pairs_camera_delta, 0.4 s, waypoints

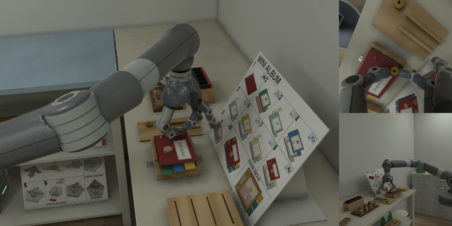R 35 54 1229, 3 86 52, 77 -35 53, 16, tips 0 -23 158, 30 100 174, 0 17 160, -30 100 174. Base. Camera 746, -3 -86 -52

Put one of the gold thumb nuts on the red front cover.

position x=-1 y=+2 z=+0 rotation rx=-0.7 ry=-21.8 rz=-13.2 grip=+7 thumb thumb_x=+0 thumb_y=-4 thumb_z=+0 index index_x=+0 index_y=+0 index_z=+0 middle middle_x=+0 middle_y=+4 middle_z=+0 ring ring_x=+0 ring_y=+0 ring_z=+0 | base forward=+0 left=+0 turn_left=+0.0
